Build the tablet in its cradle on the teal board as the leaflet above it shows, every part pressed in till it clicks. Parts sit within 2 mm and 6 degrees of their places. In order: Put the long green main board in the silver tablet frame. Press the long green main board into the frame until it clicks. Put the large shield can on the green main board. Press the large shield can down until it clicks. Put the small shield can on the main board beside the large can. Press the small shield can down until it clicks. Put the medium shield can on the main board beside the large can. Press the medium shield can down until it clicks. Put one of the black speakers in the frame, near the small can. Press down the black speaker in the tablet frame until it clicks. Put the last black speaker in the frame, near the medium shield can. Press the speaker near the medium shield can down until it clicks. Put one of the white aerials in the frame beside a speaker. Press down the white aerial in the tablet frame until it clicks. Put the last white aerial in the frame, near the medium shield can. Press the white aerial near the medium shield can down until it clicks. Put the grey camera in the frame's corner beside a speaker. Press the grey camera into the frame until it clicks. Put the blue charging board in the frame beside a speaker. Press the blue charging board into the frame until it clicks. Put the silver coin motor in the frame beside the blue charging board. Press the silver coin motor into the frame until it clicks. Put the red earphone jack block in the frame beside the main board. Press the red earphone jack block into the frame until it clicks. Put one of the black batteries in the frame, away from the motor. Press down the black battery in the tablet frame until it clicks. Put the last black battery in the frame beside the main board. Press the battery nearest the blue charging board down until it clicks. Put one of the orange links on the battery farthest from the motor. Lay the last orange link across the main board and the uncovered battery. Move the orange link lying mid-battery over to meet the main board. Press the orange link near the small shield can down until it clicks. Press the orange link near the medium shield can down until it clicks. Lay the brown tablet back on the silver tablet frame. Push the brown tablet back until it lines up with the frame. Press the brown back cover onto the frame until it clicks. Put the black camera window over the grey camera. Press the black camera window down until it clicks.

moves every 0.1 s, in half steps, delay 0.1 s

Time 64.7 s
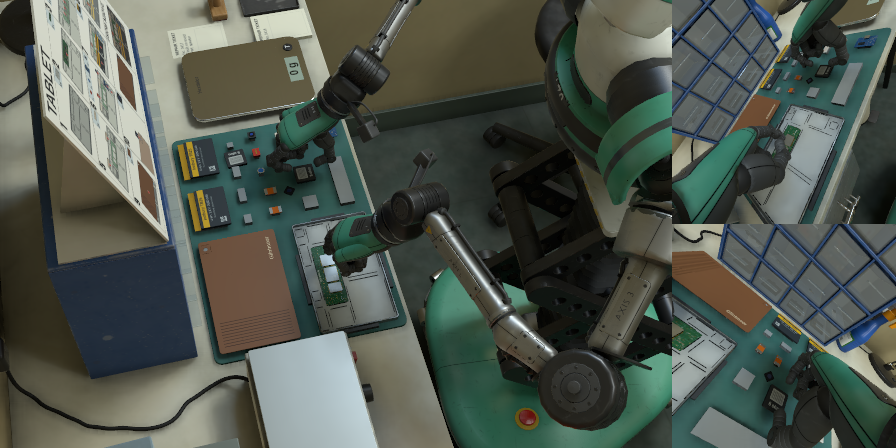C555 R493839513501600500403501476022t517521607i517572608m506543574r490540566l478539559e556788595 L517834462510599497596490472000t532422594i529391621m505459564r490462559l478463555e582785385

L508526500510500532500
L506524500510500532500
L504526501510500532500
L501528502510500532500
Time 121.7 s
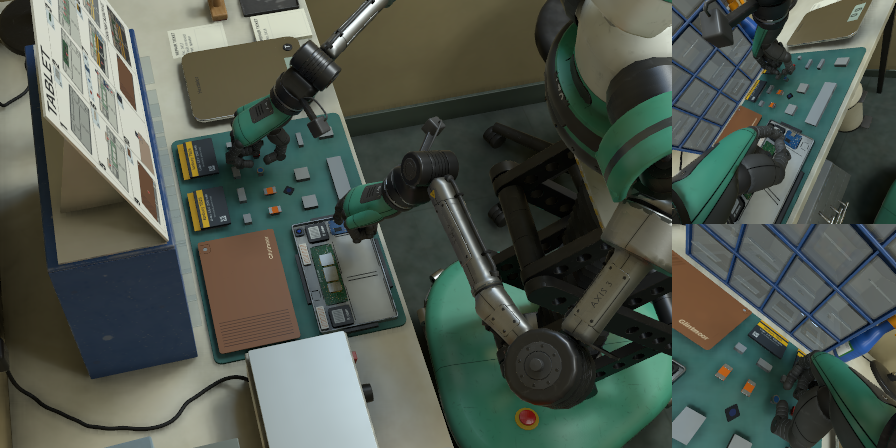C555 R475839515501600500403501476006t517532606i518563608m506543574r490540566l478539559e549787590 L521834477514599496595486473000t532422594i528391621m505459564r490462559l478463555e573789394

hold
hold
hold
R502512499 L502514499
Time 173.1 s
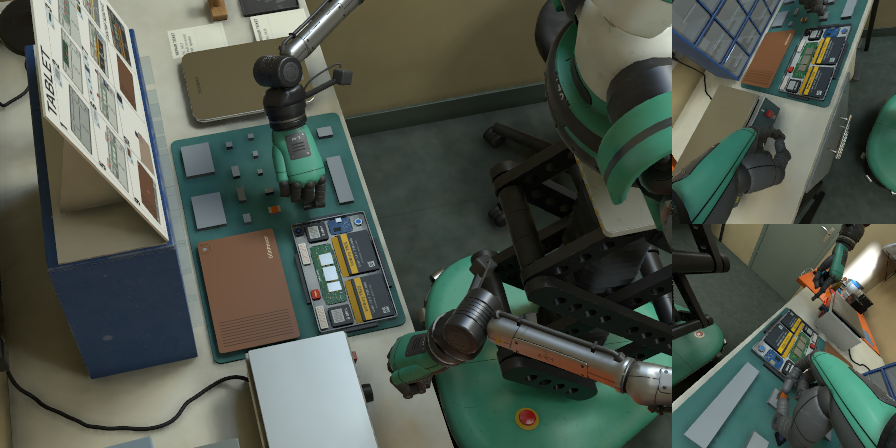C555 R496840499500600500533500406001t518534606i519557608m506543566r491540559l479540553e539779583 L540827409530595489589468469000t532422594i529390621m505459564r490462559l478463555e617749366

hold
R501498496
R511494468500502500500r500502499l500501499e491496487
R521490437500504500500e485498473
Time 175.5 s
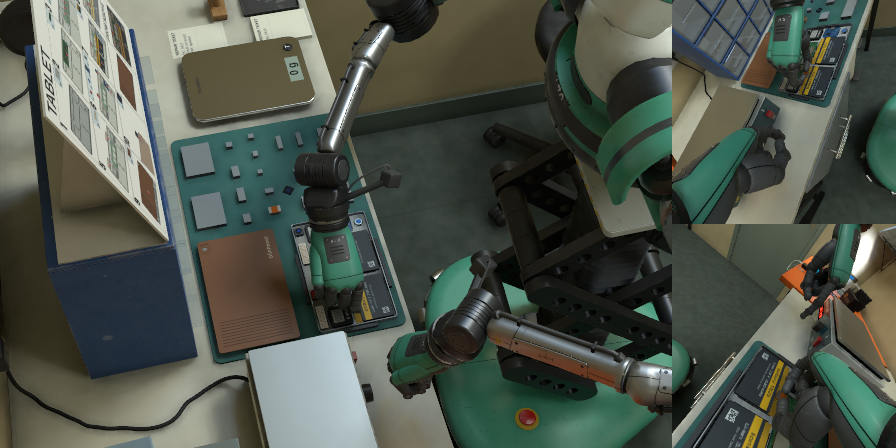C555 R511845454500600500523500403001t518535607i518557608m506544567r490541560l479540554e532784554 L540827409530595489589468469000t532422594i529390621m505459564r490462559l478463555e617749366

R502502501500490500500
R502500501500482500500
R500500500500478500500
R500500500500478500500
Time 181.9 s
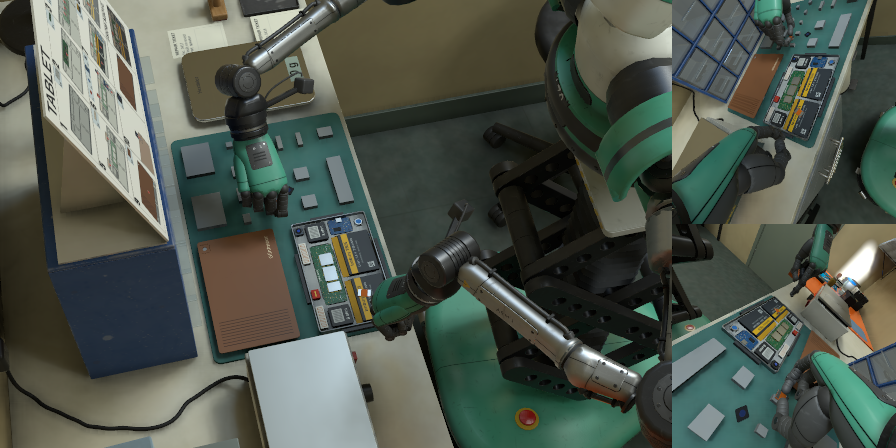C555 R481840494501600499534499406000t518534606i518556608m507543566r491540559l479541553e532778568 L534827431531595489589468469000t532422594i529390621m505459564r490462559l478463555e601763369

R545488465
R563492453e505500514
R570500451r500501499
R570506449
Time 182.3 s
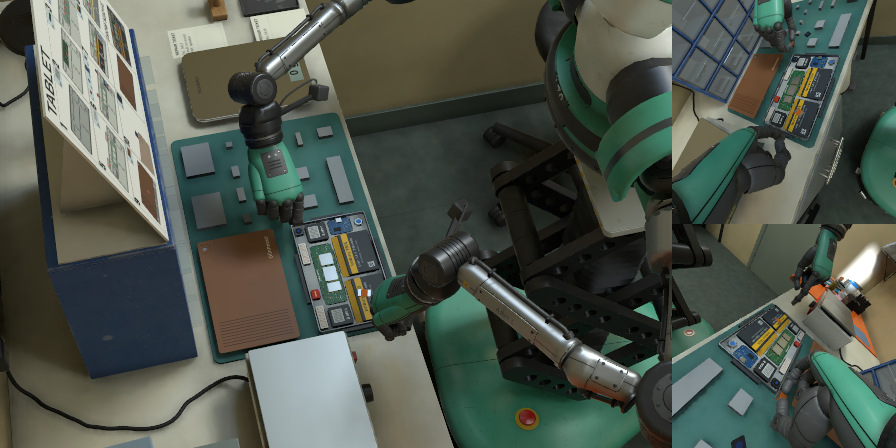C555 R491839486500600500535500406001t518534607i519556608m507544565r490541558l478541552e533779571 L534827431531595489589468469000t532422594i529390621m505459564r490462559l478463555e601763369

R568512450500498500500
R555518459
R539520471
R520514487
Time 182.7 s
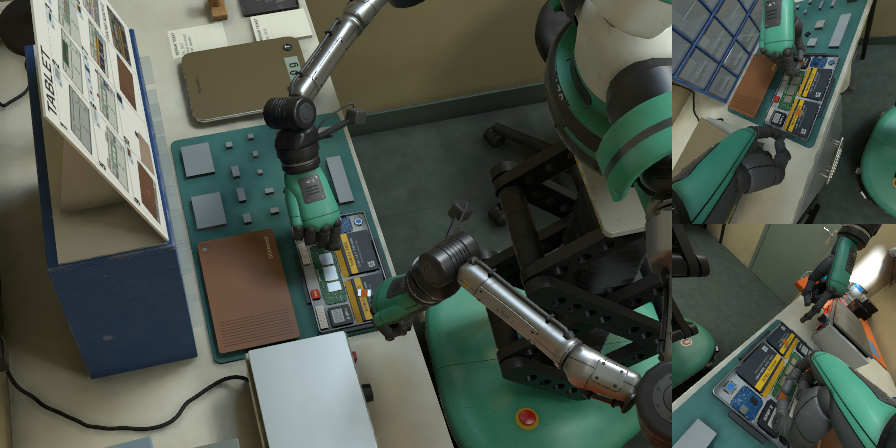C555 R504842477500600500535500406001t518534607i519556608m507544565r490542557l478541552e534782569 L534827431531595489589468469000t532422594i529390621m505459564r490462559l478463555e601763369

hold
hold
hold
R500504500
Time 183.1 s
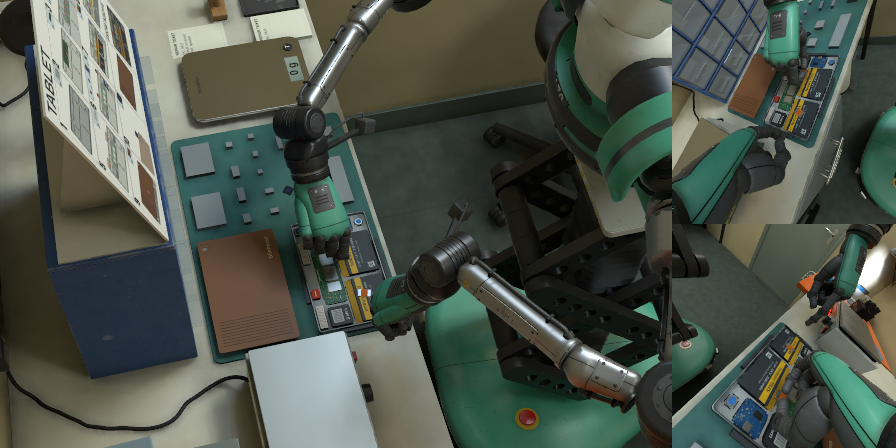C555 R506843476500600500535500406001t518534607i519556608m507544565r490542557l478541552e534782569 L534827431531595489589468469000t532422594i529390621m505459564r490462559l478463555e601763369

R502510501
R502510501
R500506500
Rt501504498
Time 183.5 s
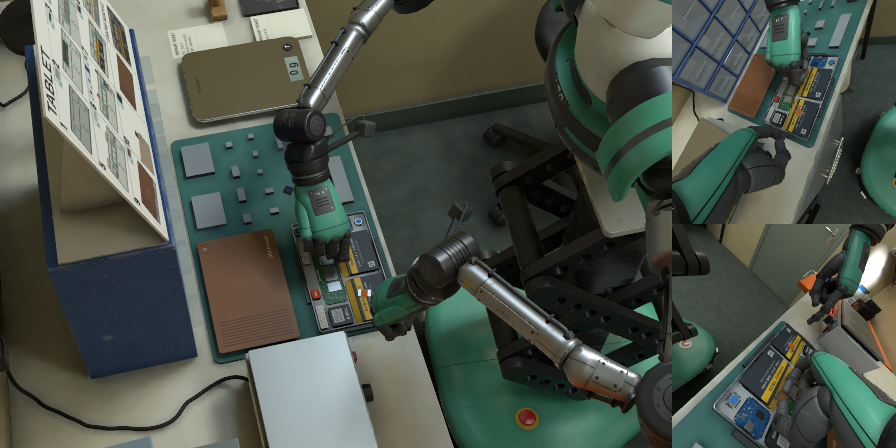C555 R506845476500600500535500406001t517534607i519556608m507544565r490542557l478541552e535783569 L534827431531595489589468469000t532422594i529390621m505459564r490462559l478463555e601763369

hold
hold
R500502500500508500500
R500500500500516500500
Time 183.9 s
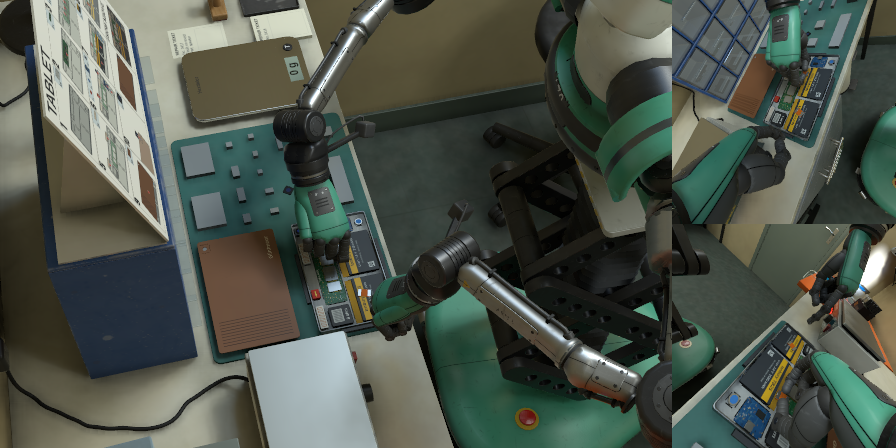C555 R506845476500600500533500406001t518534606i519556608m507544565r490542557l478541552e535783569 L534827431531595489589468469000t532422594i529390621m505459564r490462559l478463555e601763369

R502500501500514500500
hold
hold
R499500502t500503499i500497499 L508492471
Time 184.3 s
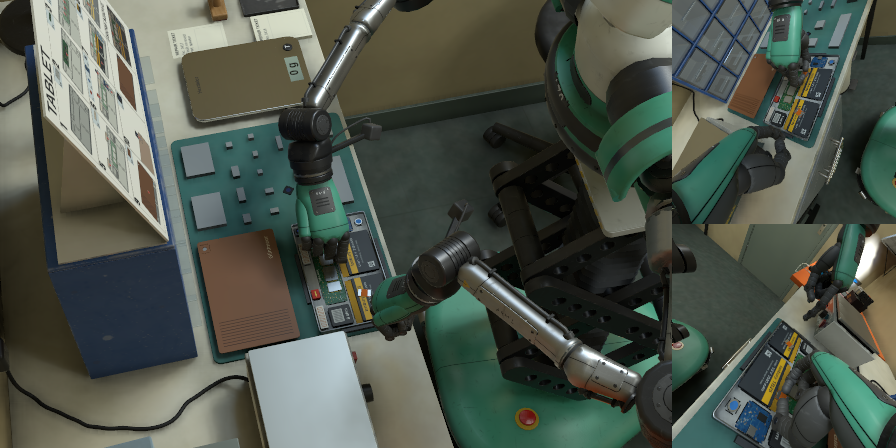C555 R506845476500600500528500404001t518534606i519556608m507544565r490542557l478541552e535783570 L534827431531595489589468468000t532422594i529390621m505459564r490462559l478463555e601763369

Rt500501500i500499500 L516488442
Rt500499500i500501500 L519494422
Rt500498500 L521504417
Rt500497500i500502499 L518508426
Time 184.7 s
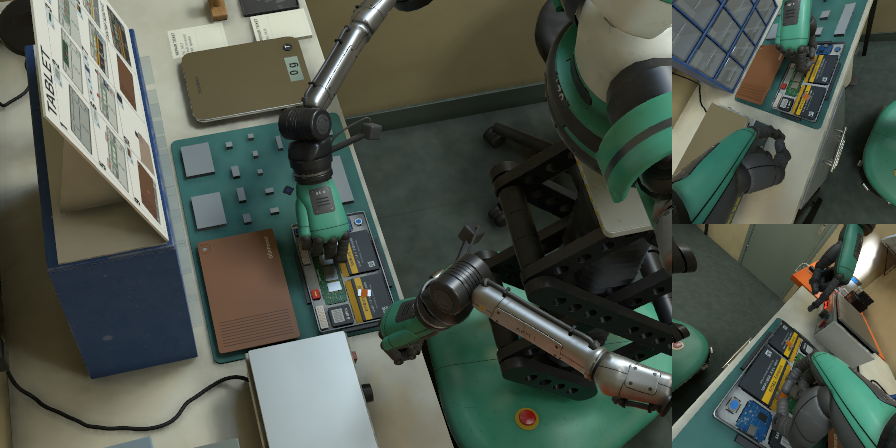C555 R506845476500600500528500404002t518534606i518557608m507544565r490542557l478541552e535783571 L538826416530595489589468469000t532422594i529390621m505459564r490462559l478463555e612753366

R500498500t500496501i499503500 L513506444
R500492500t500493502i499507500m500500501r500500501l500500501 L507504469
R500486500t500494501m500499505r500500502
R500482500t500497500m500500506r500499506l501497503 L502500501500500500500
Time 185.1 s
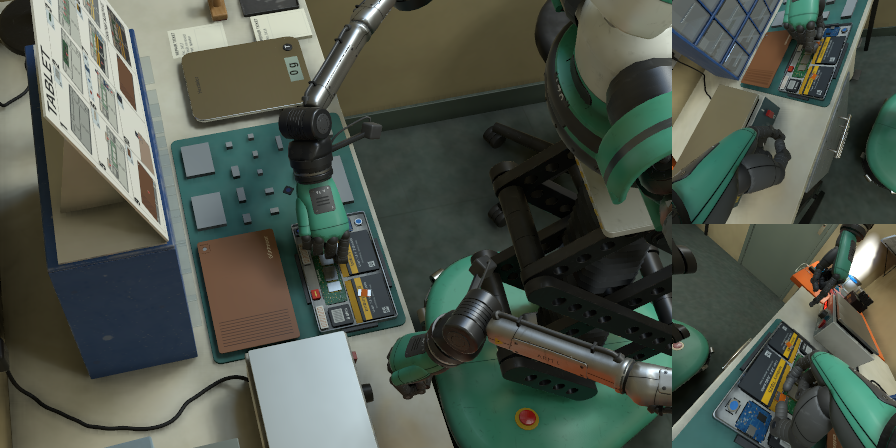C555 R506843476500600500528500404011t518528607i518563608m507544566r490542558l478541553e535783571 L540827408530595489589468469000t532422594i529390621m505459564r490462559l478463555e617749366

R503480497t500502499m500500506l501498504
R516476473500508500500m500500504l500499503
R529478446500516500500m500500503r500500502l500500502e491492481
R544484423500520500500r500500502l500500502e489496466
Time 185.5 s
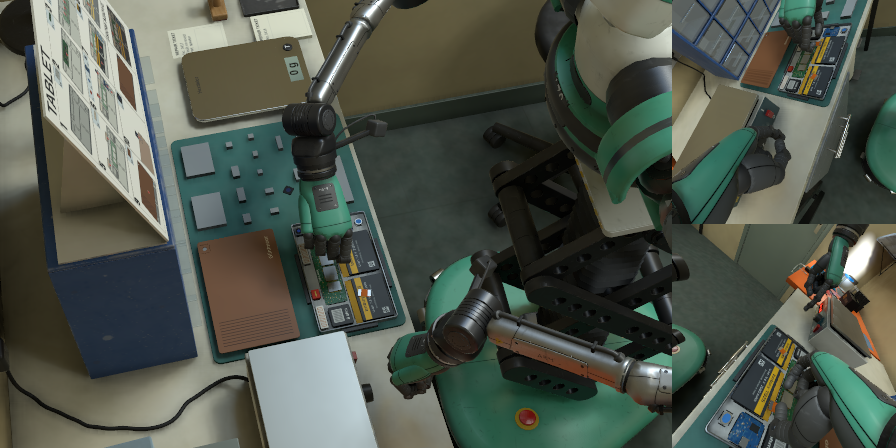C555 R509839470500600500522500402010t518529606i518564608m507543573r490541563l478539557e534781569 L540827409530595489589468469000t532422594i529390621m505459564r490462559l478463555e617749366

R548492418500522500500r500500502
R542504429500522500500l500500502 L500500500
R531508448498520501500r500499501
R518508474498512501500
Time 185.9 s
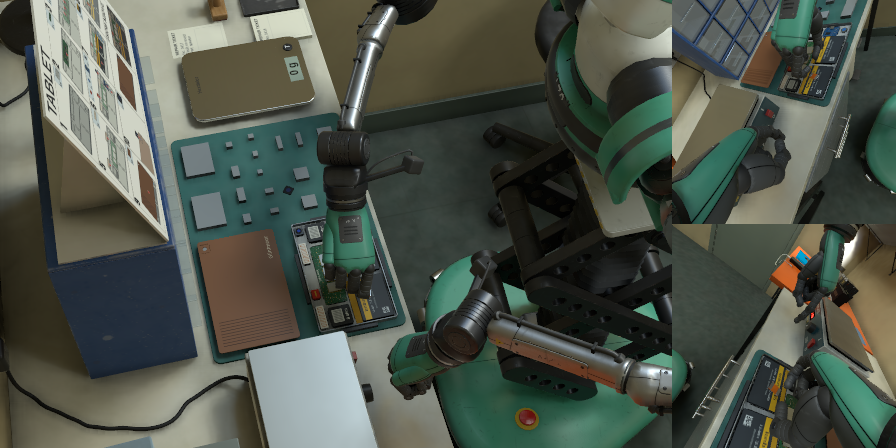C555 R517839456500600500507500400010t518530606i518564608m507544574r490541566l478539559e533783561 L540827408530595489589468469000t532422594i529390621m505459564r490462559l478463555e617749366

hold
hold
hold
R499512502t500501500i500499500
R499524502
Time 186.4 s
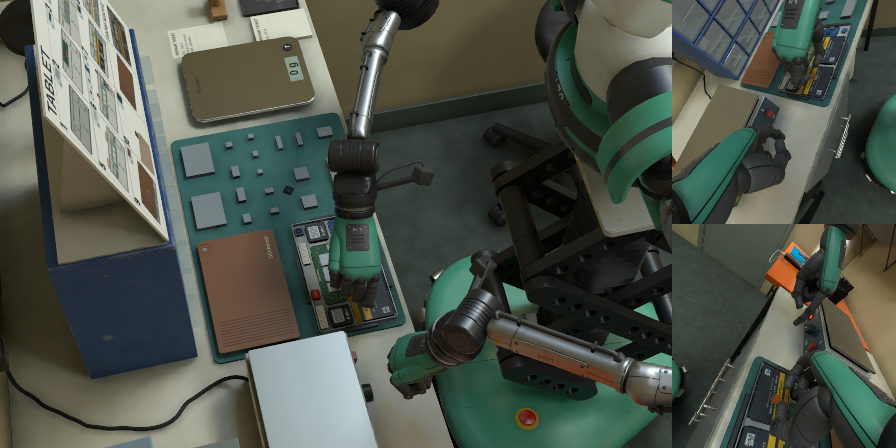C555 R518840455500600499505499400010t518530606i518564608m507544574r490540566l478539559e533784560 L540827409530595489589468469000t532422594i529390621m505459564r490462559l478463555e617749366

R500524500
R500514500
R500506500
R500502500
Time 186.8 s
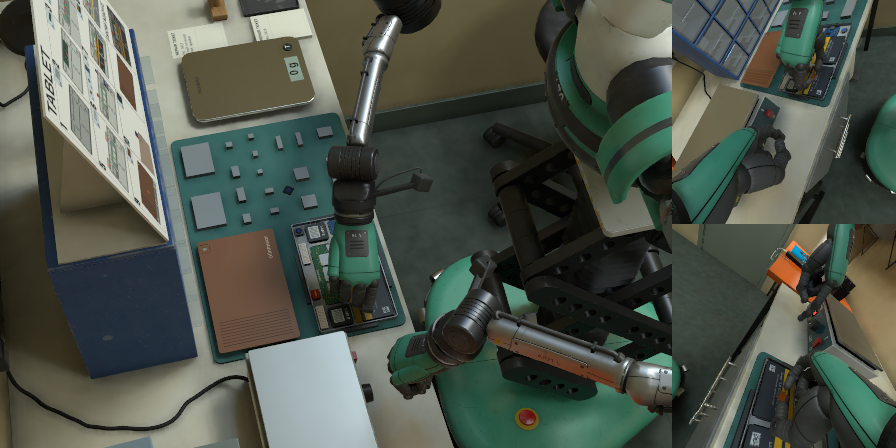C555 R518844455500600499505499400008t518530606i518564608m507544574r490540566l478539559e534785560 L540827409530595489589468469000t532422594i529390621m505459564r490462559l478463555e617749366

hold
hold
Rt500504500i501495500
hold
Rt500504500i501495500
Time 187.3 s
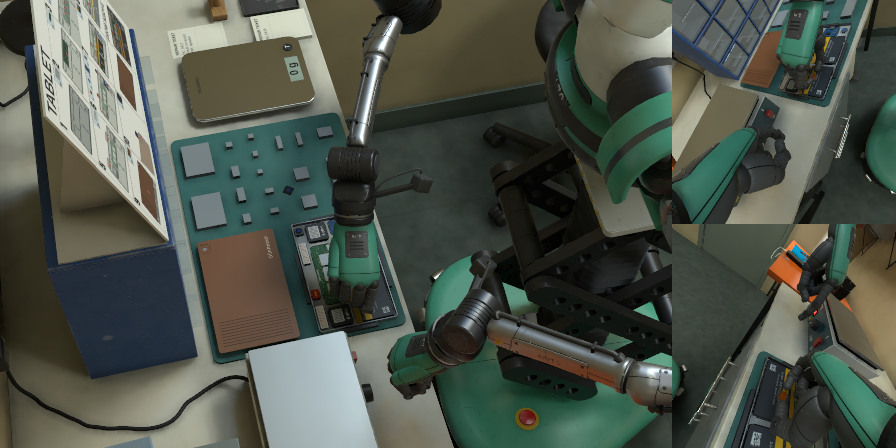C555 R518844455500600499505499400004t518533606i518560608m507544574r490540566l478539559e534785560 L540827409530595489589468469000t532422594i529390621m505459564r490462559l478463555e617749366

Ri500495500
Rt500502500i500495500
Rt500501500i500497500
Rt500500498i500498498
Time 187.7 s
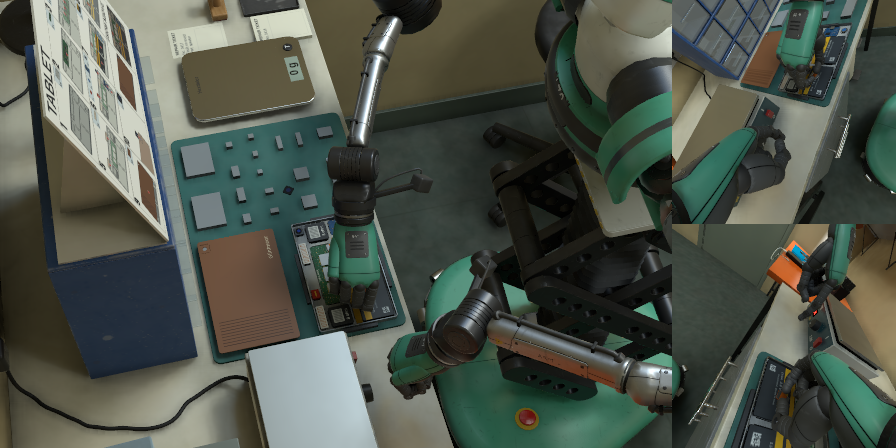C555 R518844455500600499505499400001t518534607i518556609m507544574r490540566l478539559e534785560 L540827409530595489589468469000t532422594i529390621m505459564r490462559l478463555e617749366

Rt500502497i501497497m500500497r500500497l501501498
R500498500
R500492500t500504498i501496498m500500497r500500497l501501497
R500484500m500500497r500500497
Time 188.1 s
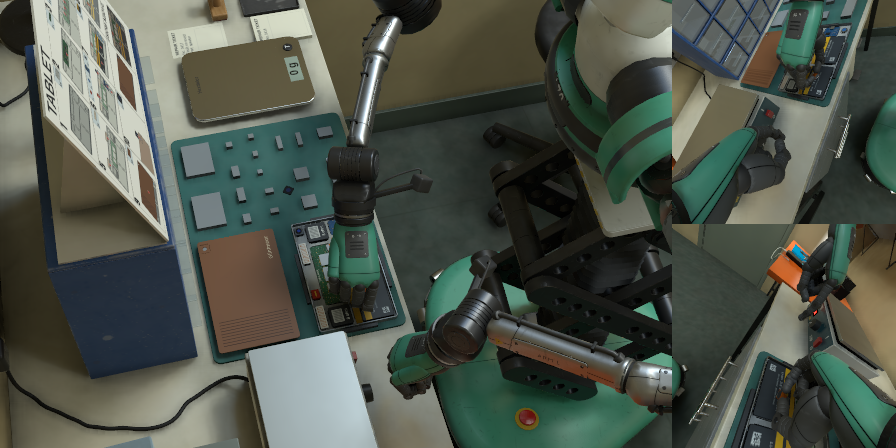C555 R518843455500600499505499400001t518534606i519557608m507544570r490540563l479540556e534785560 L540827409530595489589468469000t532422594i529390621m505459564r490462559l478463555e617749366

R500476500t500503499m500500497r500500497l500500498
R500478500m500500497r500500497l500500498
R502488501
Rm500500497r500501498l500501498
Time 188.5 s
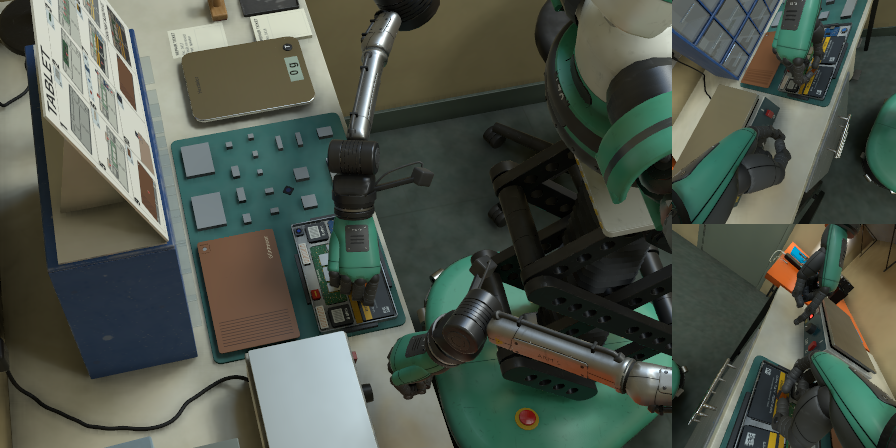C555 R518840455500600499505499400001t518534606i519556608m507544567r490540560l479540554e533784560 L540827409530595489589468469000t532422594i529390621m505459564r490462559l478463555e617749366

hold
hold
R488494499501488498500m500501499r500501499l500500499
R478490498500476500500
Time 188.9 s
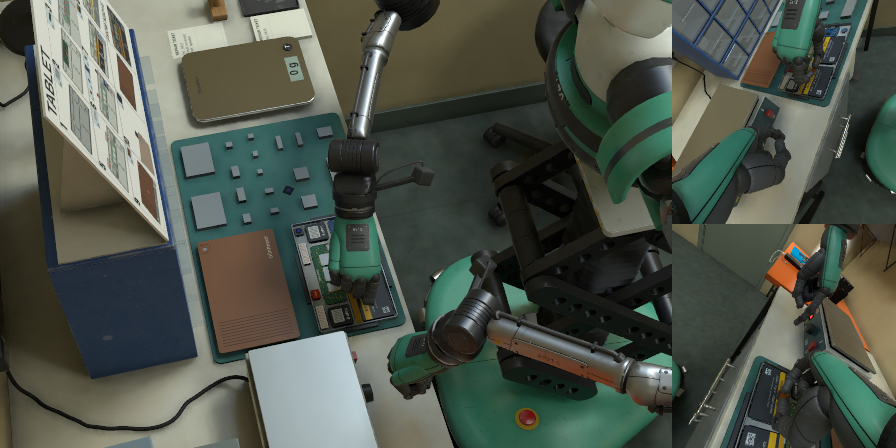C555 R516839455500600499511499401001t518534606i519556608m507544565r490541558l478541553e533784560 L540827409530595489589468469000t532422594i529390621m505459564r490462559l478463555e617749366

R472498495500472500500
R470512496500472500500
R478518496500472500500
R490518499500474500500
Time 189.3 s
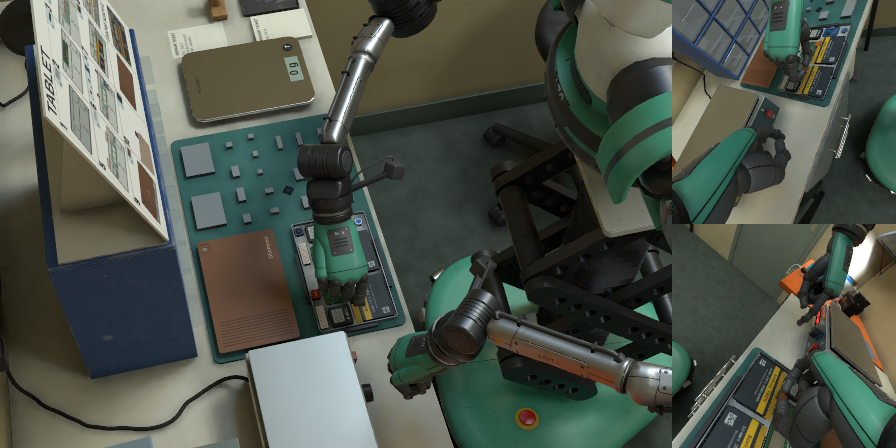C555 R511841454500600499529499404002t518534606i519556608m507545564r490541558l478541552e532783553 L540827409530595489589468469000t532422594i529390621m505459564r490462559l478463555e617749366

R498512499500482500500
hold
hold
hold
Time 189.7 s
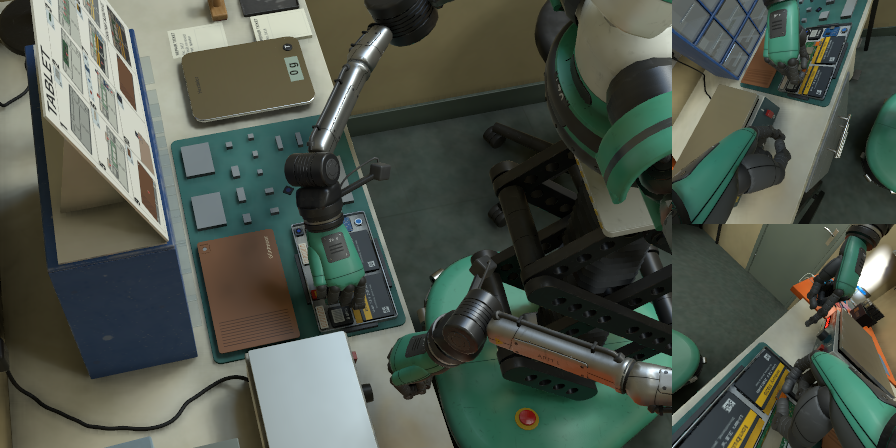C555 R511843454500600499536499407002t518534606i519556608m507545564r490541558l478541552e532784551 L540827409530595489589468469000t532422594i529390621m505459564r490462559l478463555e617749366

R500506500
R500512500
R500510500
R500506500
Ri501495498r499501499
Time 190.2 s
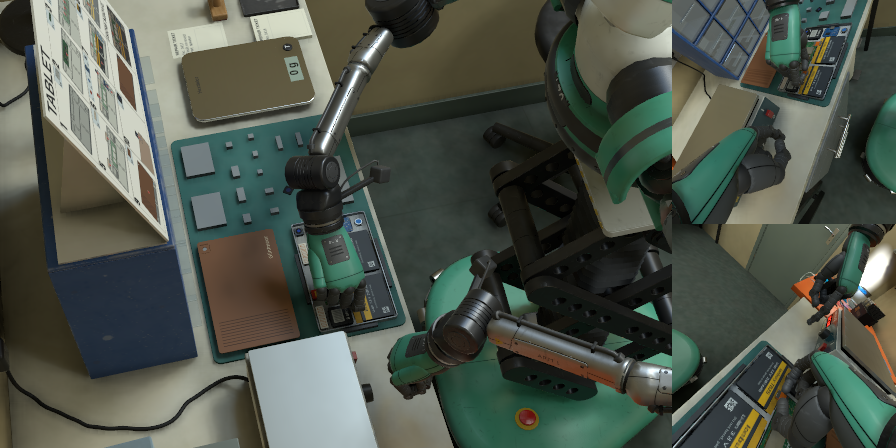C555 R511845454500600499536499407001t518535606i519556608m507545564r490541558l478541552e532784551 L540827409530595489589468469000t532422594i529390621m505459564r490462559l478463555e617749366

hold
R499500502
hold
hold
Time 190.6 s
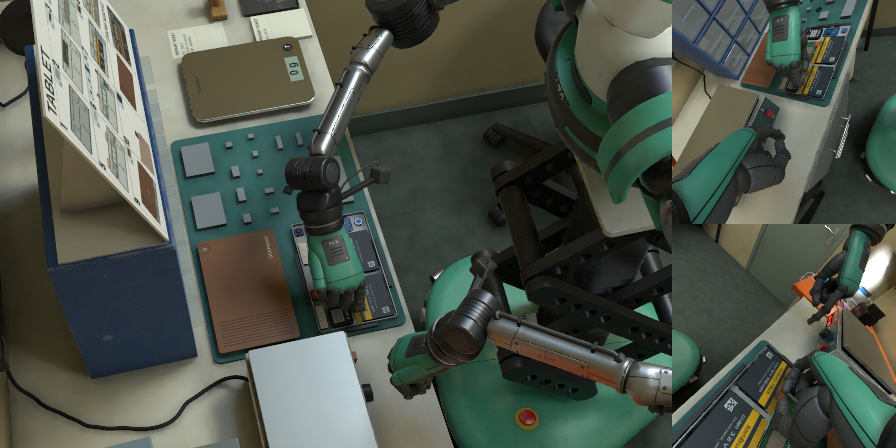C555 R511845454500600499536499407001t518535606i519556608m507545564r490542557l478541552e532784551 L540827409530595489589468469000t532422594i529390621m505459564r490462559l478463555e617749366

Rt500501499i500499498m500499502r500500502l501500502
Rt500498500i499504499m500499507r501497503l501499504
Rt500495502i499508500m500498508r500499505l501497504
Rt500494502m499500507l500499505
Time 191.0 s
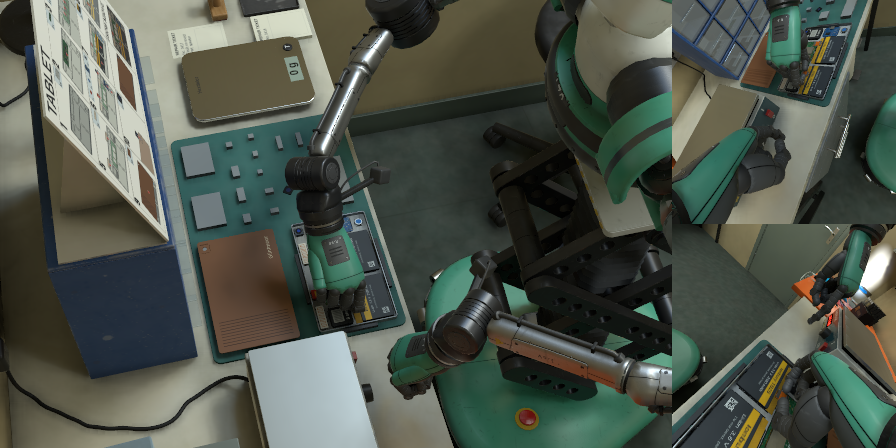C555 R511845454500600499536499407005t518533606i518562608m507543572r490540561l479539556e533784551 L540827409530595489589468469000t532422594i529390621m505459564r490462559l478463555e617749366

Rr500500503
R500498500t499496500i499501500r500500502
R500494500m500500501r500500502e495492503
R500488500r500500502 L498500506
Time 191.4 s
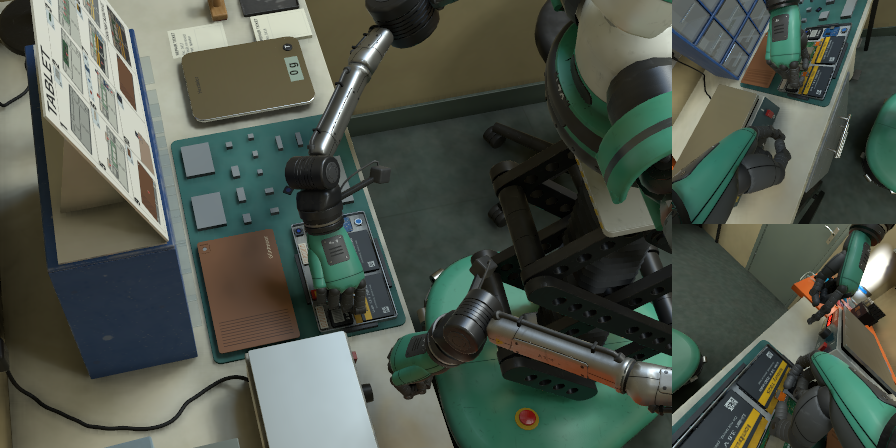C555 R511844454500600500536500407011t517528606i518564608m506543574r490541564l478540559e532784551 L540827409530595489589468469000t532422594i529390621m505459564r490462559l478463555e617749366

R500482500t500501500r500500502 L494500529503498505500
R498478501500504500500 L488500557504498509500
R487476511500516500500 L481502576504498509500
R471478523500530500500 L477502583504496509500
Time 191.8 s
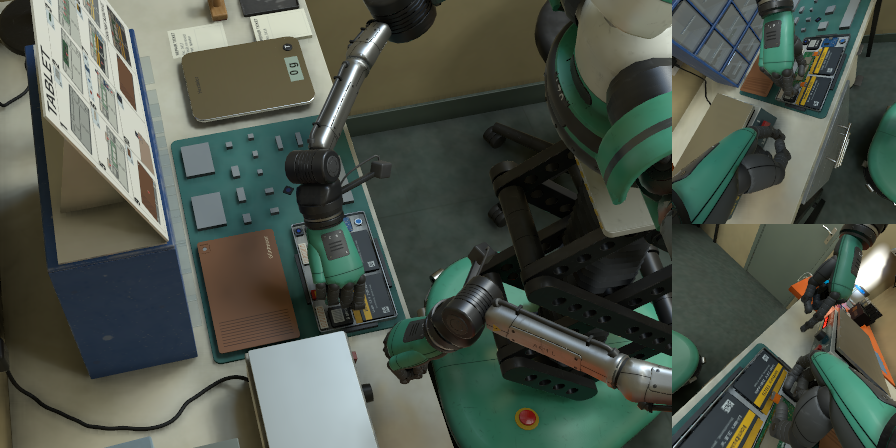C555 R510840455500600500531500405010t517529606i518564608m506543574r490541566l478540559e531782553 L537828419526596492591473469000t532422594i529390621m505459564r490462559l478463555e613753367

R459480534500546500500 L472502586503496511500
R456482540500558500500 L470504585501498511500
R453482541500562500500 L465508582502498509500e435556519
R453484541500564500500 L463514575504496509500
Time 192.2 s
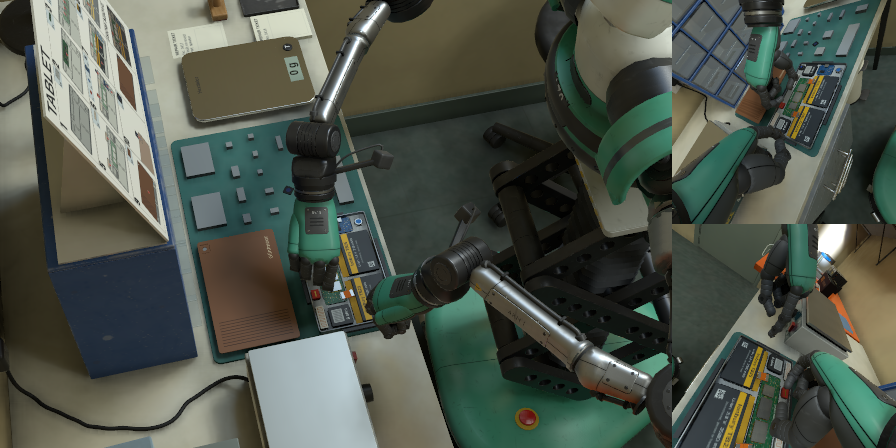C555 R500836463500600500493500400009t517529606i518564608m506543574r490541566l478540559e532780564 L531829437520598494593480471000t532422594i529390621m505459564r490462559l478463555e600766370

R452484541500564500500 L466522555503496511500
R454486539500564500500 L476528535503498511500
R453486541500564500500e506494524 L489518516
R453488541500564500500e503496518 L498506506
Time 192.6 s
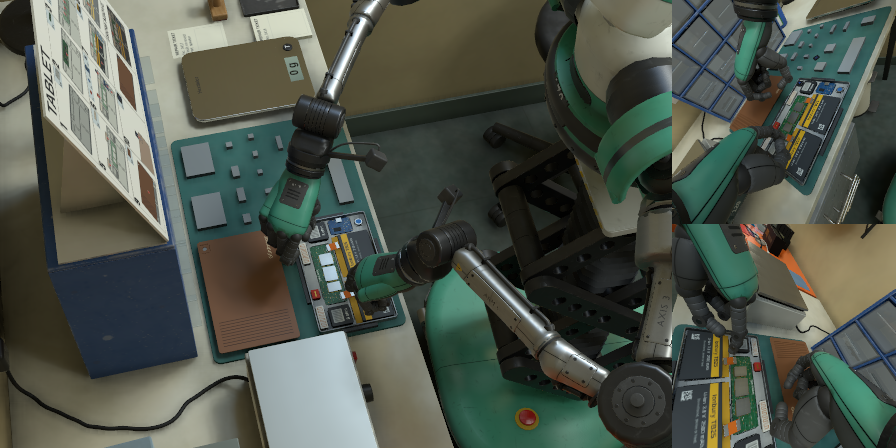C555 R490833471500600500448500415009t517529606i518564608m506543574r490541566l478540559e533779571 L525834446514599496595486472000t532422594i529390621m505459564r490462559l478463555e594773373

R453488541500564500500
R453490541501566498500
R452490541502566499500
R456494540502562501500
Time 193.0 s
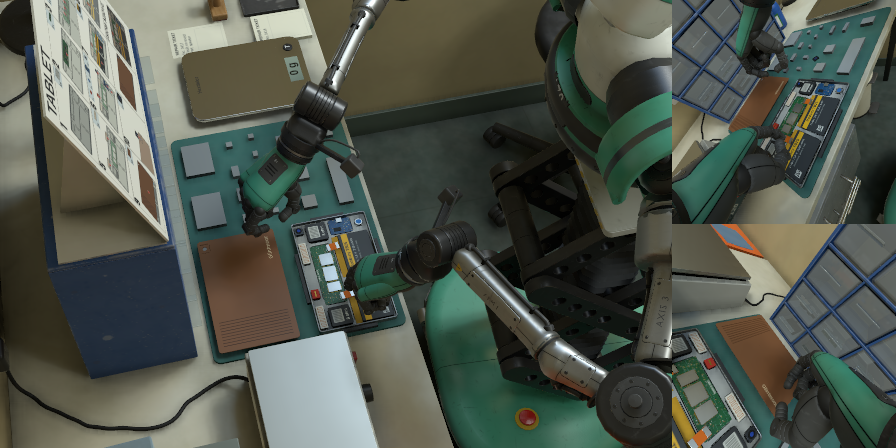C555 R479831481501600500412500453009t517529606i518564608m506543574r490541566l478540559e534780572 L525834446513599496595486472000t532422594i529390621m505459564r490462559l478463555e594773373

R464498534502552501500
R475502524502540501500
R487502511500522500500
R495502503
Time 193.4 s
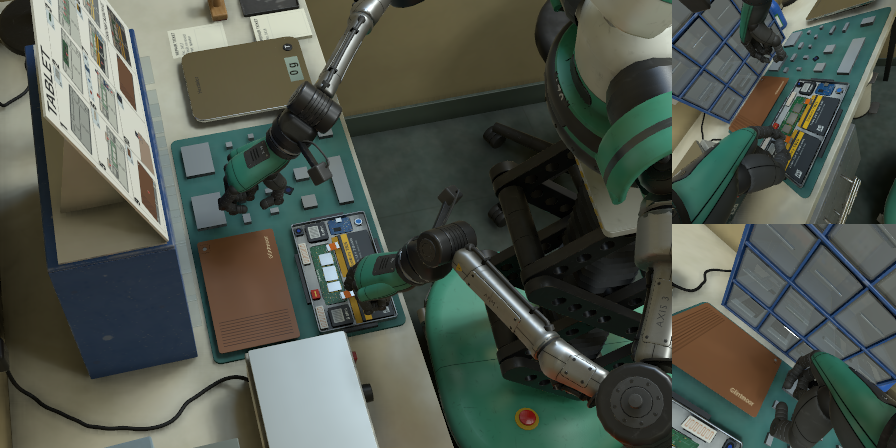C555 R474831485500600500403500475009t517529606i518564608m506543574r490541566l478540559e534781570 L525834446513599496595486472000t532422594i529390621m505459564r490462559l478463555e594773373

hold
hold
L501512504500490500500
L504524509500482500500
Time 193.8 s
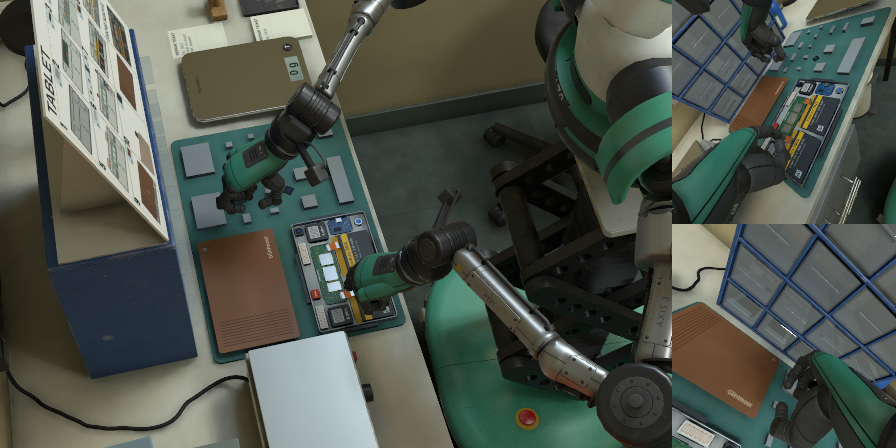C555 R474831485500600500403500476009t517529606i518564608m506543574r490541566l478540559e534781570 L525835446513599497596486475000t532422594i529390621m505459564r490462559l478463555e594774374

L504524507
L501518502
L497508495499508502500
L498502493500518500500
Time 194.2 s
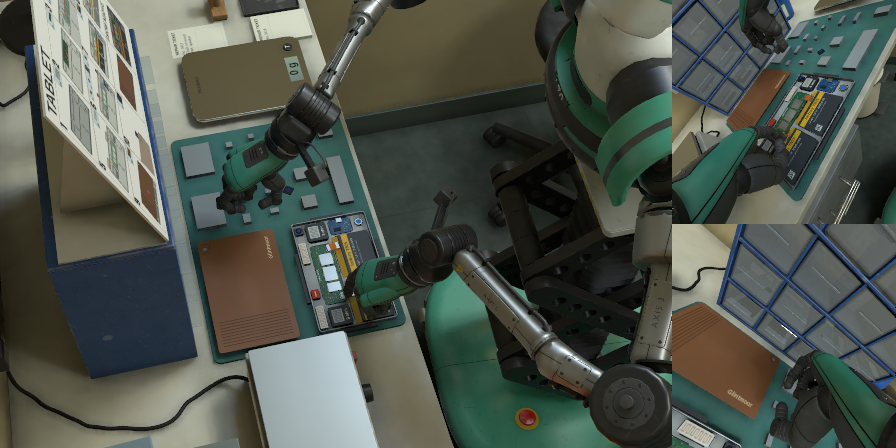C555 R474831485500600500403500476009t517529606i518564608m506543574r490541566l478540559e534781570 L525838447513599497597487478000t532422594i529391621m505459564r490462559l478463555e594776375

L496502491500522500500
L494502490500520500500
L496502493500512500500
L499500498
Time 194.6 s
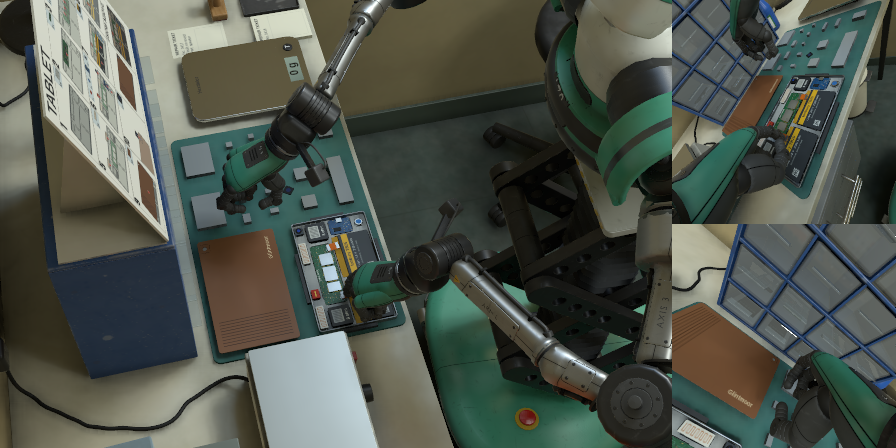C555 R474831485500600500403500476009t517529606i518564608m506543574r490541566l478540559e534781570 L524838445512599496593488465000t532422594i529390621m505459564r490462559l478463555e595773373

L500494500
L502488501499500498500
L503478503499492498500
L504474507500484500500
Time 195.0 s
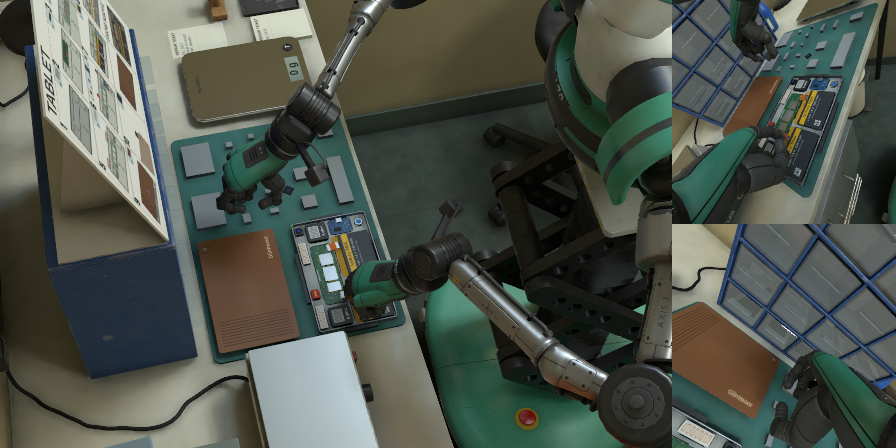C555 R474831485500600500403500476009t517529606i518564608m506543574r490541566l478540559e534781570 L524836445513599496593486467000t532422594i529390621m505459564r490462559l478463555e594773373

L503480505
L501492502500496500500
hold
hold
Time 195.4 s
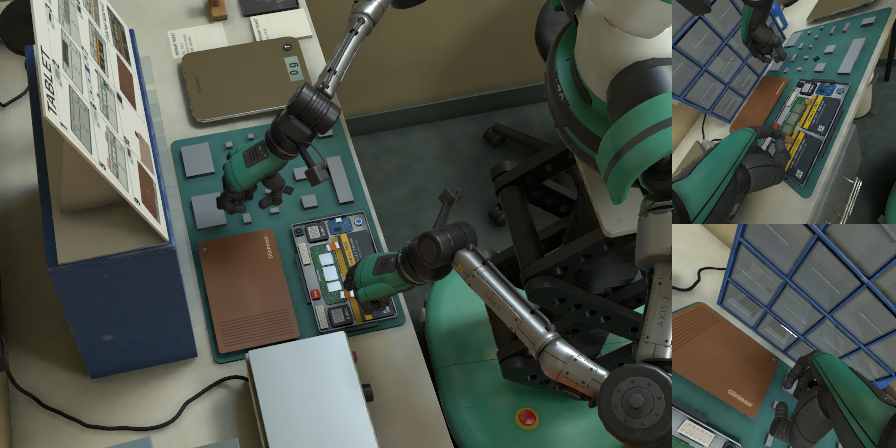C555 R474831485500600500403500476009t517529606i518564608m506543574r490541566l478540559e534781570 L525834446513599497595487472000t532422594i529390621m505459564r490462559l478463555e594773373

L497512495500510500500
L496524493500520500500
L497526495500516500500
L498518499500504500500
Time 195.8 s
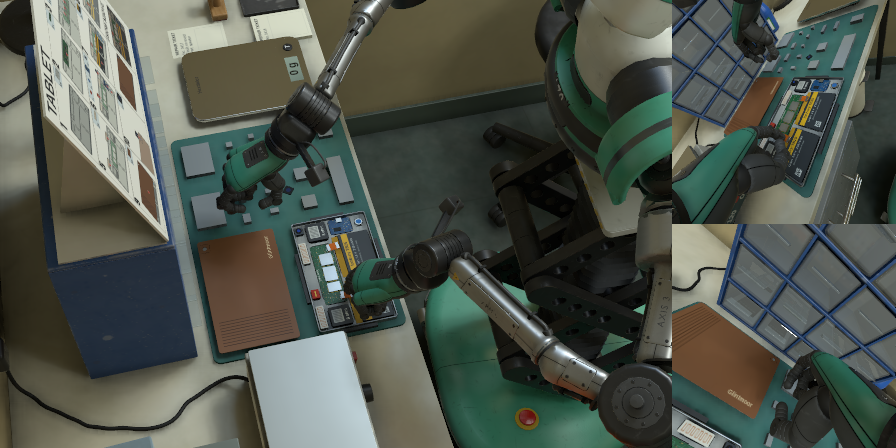C555 R474831485500600500403500476009t517529606i518564608m506543574r490541566l478540559e534781570 L524838444513599495592486463000t532422594i529390621m505459564r490462559l478463555e595773373

L503510505500490500500
L508504508500480500500
L509502513500474500500
L507502512499474498500e487512509
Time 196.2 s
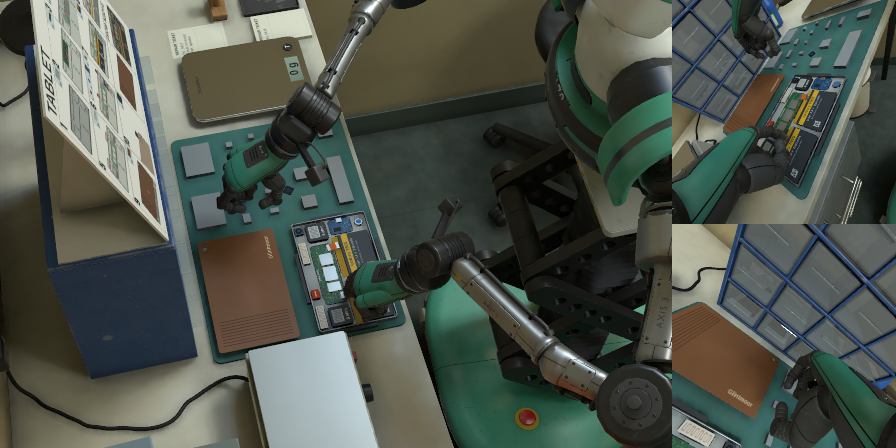C555 R474831485500600500403500476009t517529606i518564608m506543574r490541566l478540559e534781570 L525838447512599498596487477000t532422594i529390621m505459564r490462559l478463555e594775374

L504502507499482498500
L501500502
L502496501
L501488498501502498500
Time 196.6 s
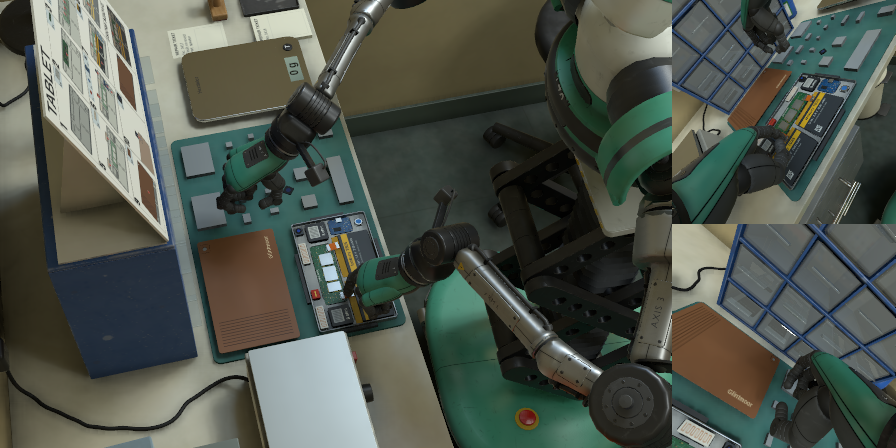C555 R474831485500600500403500476009t517529606i518564608m506543574r490541566l478540559e534781570 L526838447513599498597486482000t532422594i529390621m505459564r490462559l478463555e593776375

L498478493500512500500
L494472490500520500500
L496480493500514500500
hold
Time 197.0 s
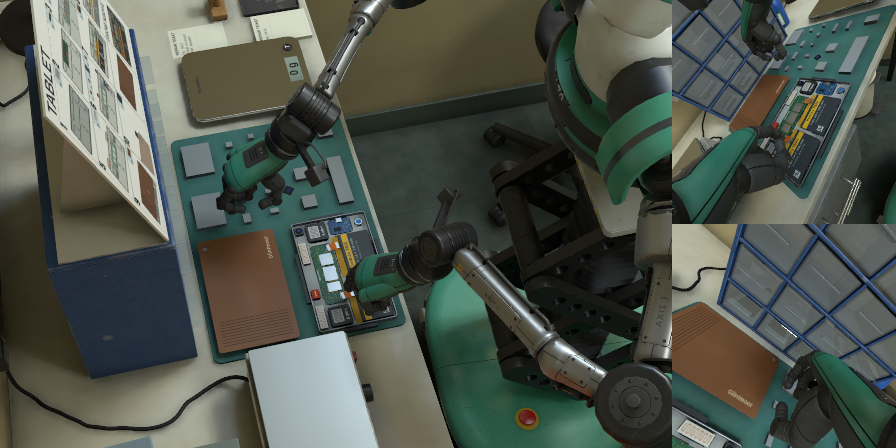C555 R474831485500600500403500476009t517529606i518564608m506543574r490541566l478540559e534781570 L525834446513599497595487472000t532422594i529390621m505459564r490462559l478463555e594773373

hold
hold
L503512505500492500500
L504524507500484500500
L504526507498486499500
